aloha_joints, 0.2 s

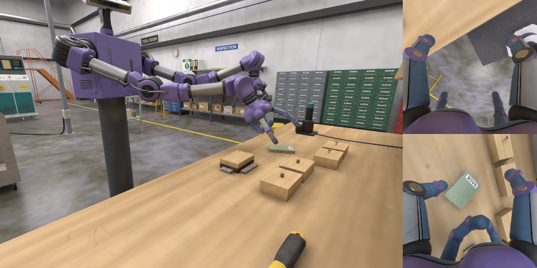R joints 59 -18 36 6 -74 119, 896 -16 76, 56 7 -82, 12 -99 0, 127, tips 0 -79 179, 110 0 179, 0 67 179, 26 0 114. L joints 64 1 48 52 -150 141, 764 307 161, -3 15 -99, -11 -98 -15, 195, tips 0 110 179, 110 0 179, 0 -110 179, -110 0 179. Camera 885 -952 321, -32 91 -26, 94 33 0
[1.123, 0.011, 0.836, 0.915, -2.617, 2.468, 1.00, 0.000, 0.110, 0.179, 0.110, 0.000, 0.179, 0.000, -0.110, 0.179, -0.110, 0.000, 0.179, 1.032, -0.317, 0.633, 0.112, -1.283, 2.084, 0.65, 0.000, -0.079, 0.179, 0.110, 0.000, 0.179, 0.000, 0.067, 0.179, 0.026, 0.000, 0.114]

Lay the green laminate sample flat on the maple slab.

[1.123, 0.011, 0.836, 0.917, -2.617, 2.469, 1.00, 0.000, 0.110, 0.179, 0.110, 0.000, 0.179, 0.000, -0.110, 0.179, -0.110, 0.000, 0.179, 1.053, -0.323, 0.590, 0.086, -1.256, 2.110, 0.65, 0.000, -0.078, 0.179, 0.109, 0.000, 0.179, 0.000, 0.067, 0.179, 0.026, 0.000, 0.114]
